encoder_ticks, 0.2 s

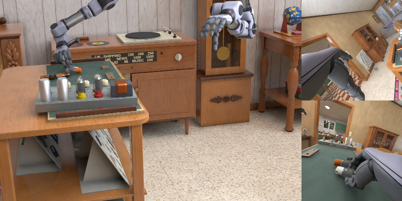R joints 2 52 41 132 -74 -85, 353 -540 37, 20 55 -81, 87 29 41, 27, tips 15 25 124, 22 67 125, 5 67 125, -11 40 66, -27 38 59. L joints -17 3 135 0 -45 0, 455 281 250, 59 4 -80, -80 5 -59, 96, tips 15 12 123, 26 -105 124, 5 -106 125, -16 -106 122, -40 -102 103. Torso joints 609. Base. Camera 2042 997 573, -81 -50 -31, -52 85 -2
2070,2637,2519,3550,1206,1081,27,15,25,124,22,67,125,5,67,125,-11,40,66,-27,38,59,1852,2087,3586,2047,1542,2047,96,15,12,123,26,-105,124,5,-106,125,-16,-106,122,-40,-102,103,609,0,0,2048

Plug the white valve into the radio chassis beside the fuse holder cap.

2067,2638,2522,3552,1208,1082,10,19,65,106,20,47,118,5,48,117,-11,40,63,-27,38,57,1852,2087,3586,2047,1541,2047,96,15,12,123,26,-105,124,5,-106,125,-16,-106,122,-40,-102,103,609,0,0,2048
